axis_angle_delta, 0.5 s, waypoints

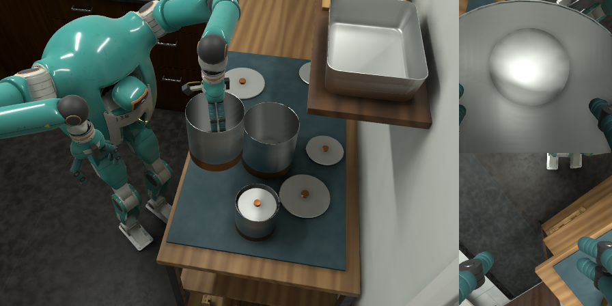R 353 -259 1113, 0 0 -100, 0 100 0, 82, tips 0 -50 146, 12 49 147, -12 49 147. L 492 64 1183, -1 1 -100, -80 60 2, 123, tips 0 63 148, 12 -77 145, -12 -77 145. Base. Camera 1077 -494 2051, -42 45 -79, 73 69 0

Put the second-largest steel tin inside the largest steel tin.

right position: 0.0 0.0 0.0; gripper: 8.3; thumb: 0.0 -0.1 0.0; index: 0.0 0.0 0.0; middle: 0.0 0.0 0.0
left position: 2.1 6.4 3.7; rotation: 0.66 -0.73 0.15 0.1; gripper: 12.6; thumb: 0.0 2.7 -1.3; index: 0.0 -2.3 -1.4; middle: 0.0 -2.1 -1.2
